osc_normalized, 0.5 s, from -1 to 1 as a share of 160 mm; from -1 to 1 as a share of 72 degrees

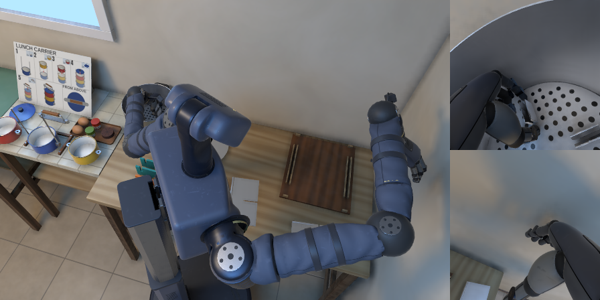R 619 -95 479, 0 0 -100, 76 -65 0, 96, tips 15 -12 123, 21 106 124, 4 106 125, -13 107 122, -28 104 102. L 42 745 64, 6 -8 -99, -56 -83 3, 30, tips 15 -16 124, 16 -77 126, 6 -44 68, -10 -41 59, -22 -40 54. Base. Camera -55 -466 1325, 21 56 -80, 94 -33 1

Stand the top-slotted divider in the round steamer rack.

[0.000, 0.000, 0.000, 0.000, 0.000, 0.000, -1.00, 0.000, 0.000, 0.000, 0.000, 0.000, 0.000, 0.000, 0.000, 0.000, 0.000, 0.000, 0.000, 0.000, 0.000, 0.000, 0.002, 0.002, 0.233, 0.000, 0.000, 0.000, 0.40, 0.000, 0.000, 0.000, -0.001, 0.015, 0.000, 0.000, 0.006, 0.030, 0.001, 0.000, 0.019, -0.001, 0.001, 0.007, 0.000, 0.000, 0.000]
